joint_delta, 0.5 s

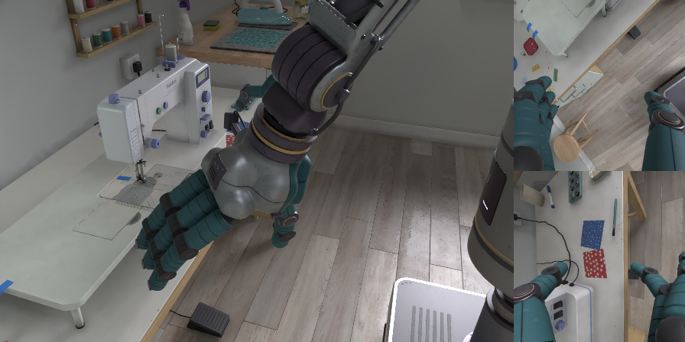R joints 21 63 30 105 55 -64 100, 821 -228 829, 54 -36 -76, -81 1 -59, 145, tips 0 -88 232, 37 164 206, 0 85 235, -37 164 206. L joints 12 23 -24 114 26 18 -14, 643 511 980, 39 -5 -92, -65 -72 -24, 202, tips 0 120 232, 37 -117 235, 0 -116 235, -37 -117 234. Torso joints 119. Camera 408 1013 1472, 28 -80 -53, -95 -33 0

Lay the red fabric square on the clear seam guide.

R514587468452418508537501t500500500i500501500m500501500r500501500 L523401482645522439511500i500500500m500500500r500500500
